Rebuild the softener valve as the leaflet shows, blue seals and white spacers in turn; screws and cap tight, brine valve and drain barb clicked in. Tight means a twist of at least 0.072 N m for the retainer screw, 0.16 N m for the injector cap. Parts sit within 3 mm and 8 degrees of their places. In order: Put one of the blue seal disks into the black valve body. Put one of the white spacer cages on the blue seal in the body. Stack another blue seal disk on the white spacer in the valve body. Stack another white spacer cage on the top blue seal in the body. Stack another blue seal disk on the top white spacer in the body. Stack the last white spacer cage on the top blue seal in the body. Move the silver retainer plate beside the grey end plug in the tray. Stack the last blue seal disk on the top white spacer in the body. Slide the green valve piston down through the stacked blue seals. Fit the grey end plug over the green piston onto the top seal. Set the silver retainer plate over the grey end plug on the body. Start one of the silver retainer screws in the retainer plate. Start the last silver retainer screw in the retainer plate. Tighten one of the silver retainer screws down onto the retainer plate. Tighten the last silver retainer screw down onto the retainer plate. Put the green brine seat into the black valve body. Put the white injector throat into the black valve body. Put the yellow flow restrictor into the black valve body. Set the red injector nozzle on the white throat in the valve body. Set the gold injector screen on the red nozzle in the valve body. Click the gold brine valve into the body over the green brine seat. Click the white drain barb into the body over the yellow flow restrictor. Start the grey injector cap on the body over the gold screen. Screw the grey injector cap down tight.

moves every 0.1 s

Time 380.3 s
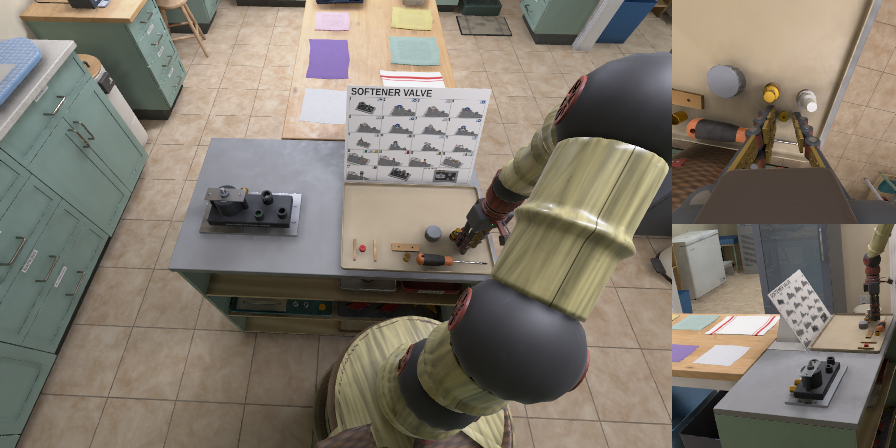C559 R596705358500600500598500522027e568549308

R499504498
hold
hold
hold
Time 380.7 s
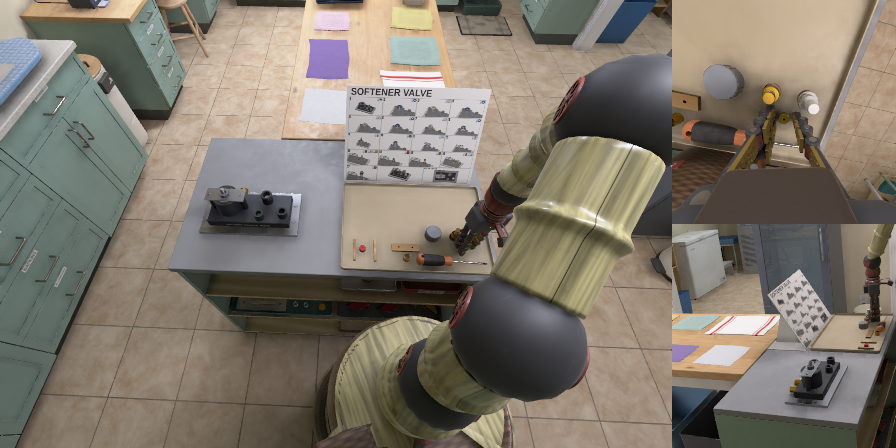C559 R596706358500600500598500522027e568550308

hold
R500499499500500500484
hold
hold
hold
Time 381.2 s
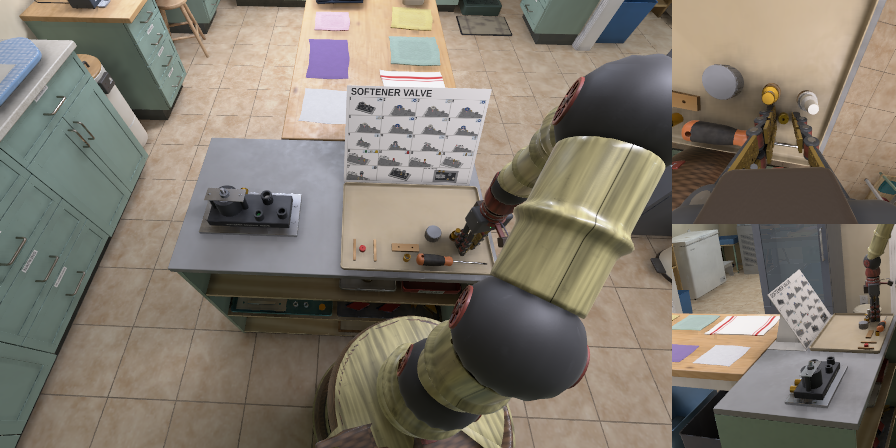C559 R596706358500600500598500522022e568550309

hold
hold
hold
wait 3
R499487499
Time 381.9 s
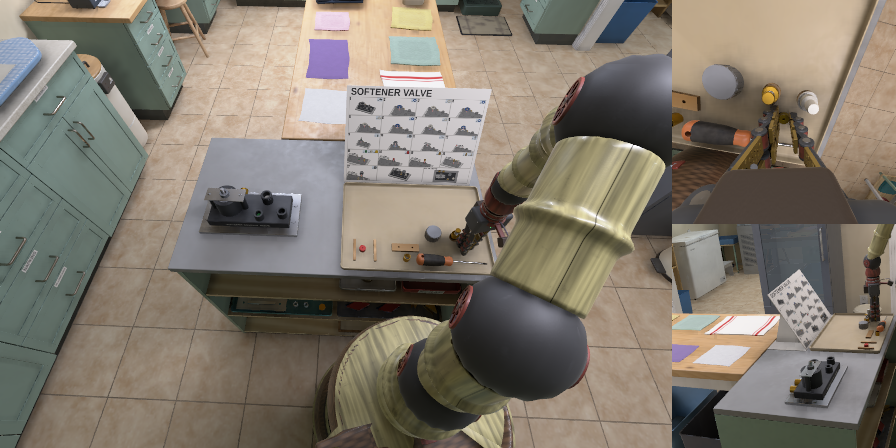C559 R596706358500600500598500522015e568550309

R499476499
R497467500
R491466500
R477468504
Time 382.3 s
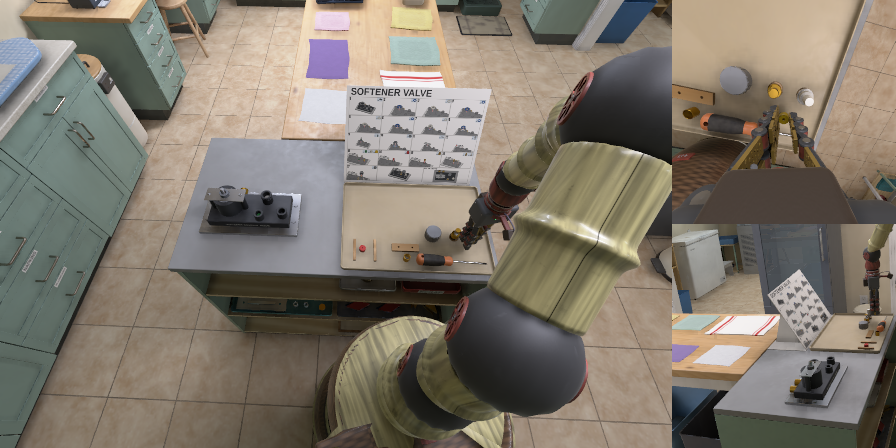C559 R595695358500600500598500522015e564544302

R460474506
R446479509
R439482510
R437486510
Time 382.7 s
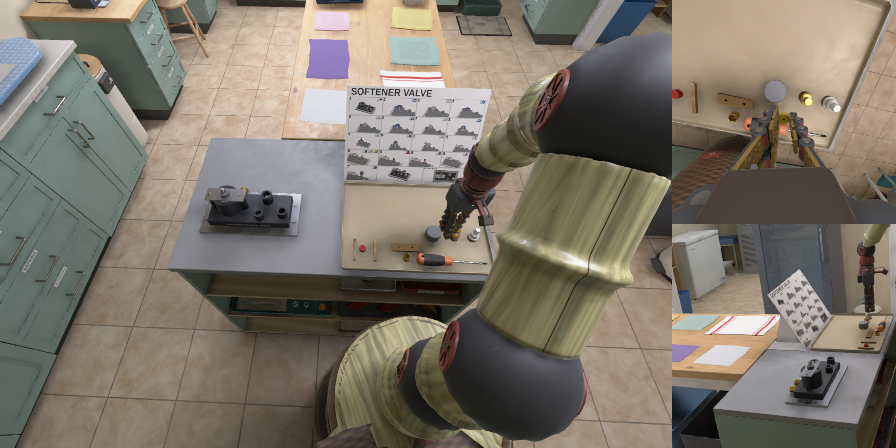C559 R576687362501600500598499522015e553539297

R436488510
R436490510
R435491510
R435493510
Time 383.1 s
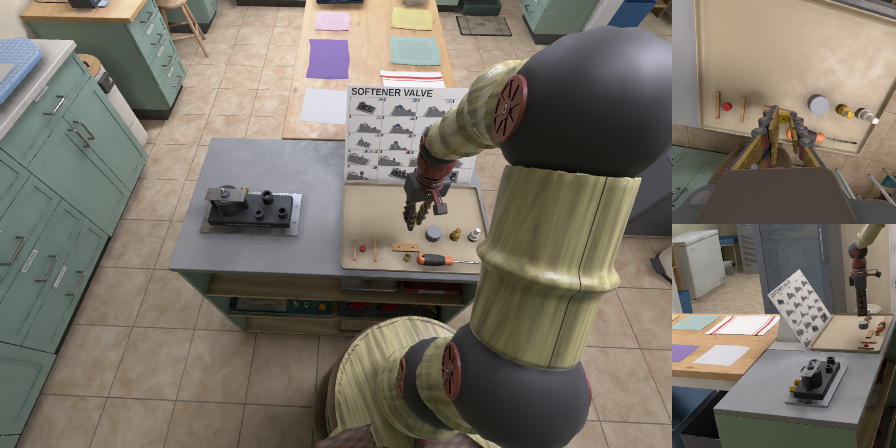C559 R550683366501600500598499522015e544537295

R435494511
R435495511
R435496511
R436497511
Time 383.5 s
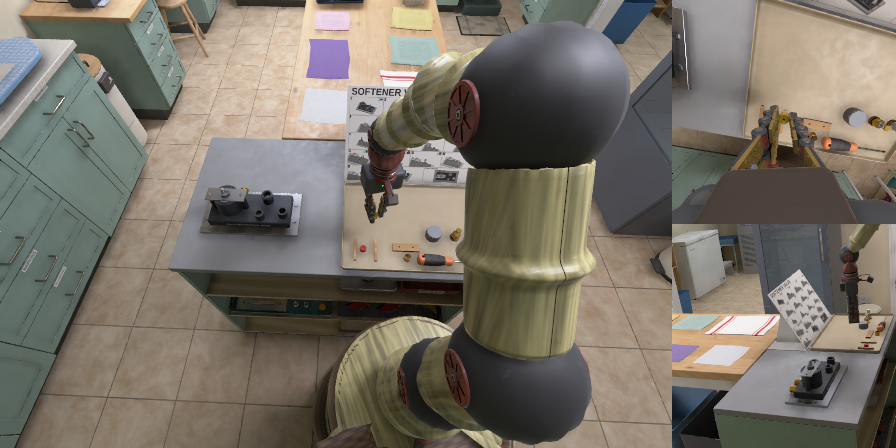C559 R525681370501600500598499522015e536538298

R436498510
R435498511
R435499511
R436501511
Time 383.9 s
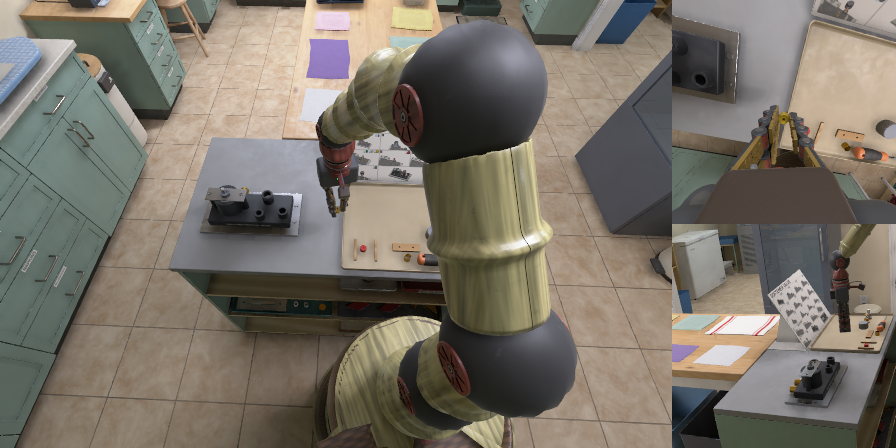C559 R499680375501600500598499522015e526540303

R437502511
R438504511
R442506510
R451509508
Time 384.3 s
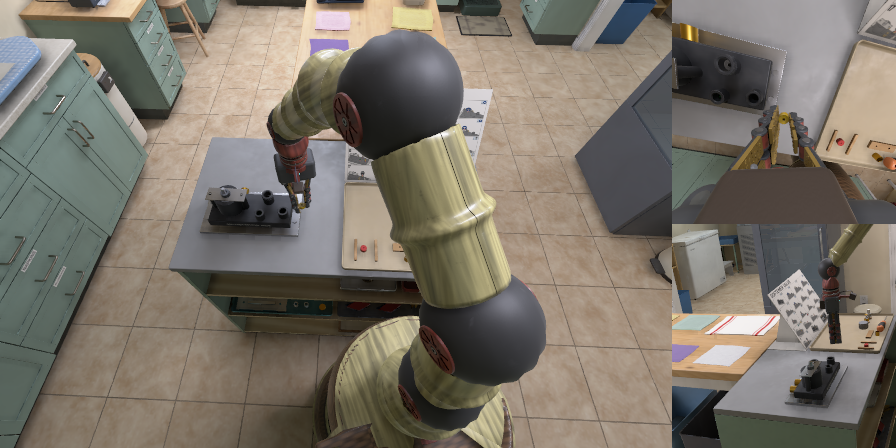C559 R474682379501600500598499522015e514546309

R461510507
R474510505
R485510503
R495506501
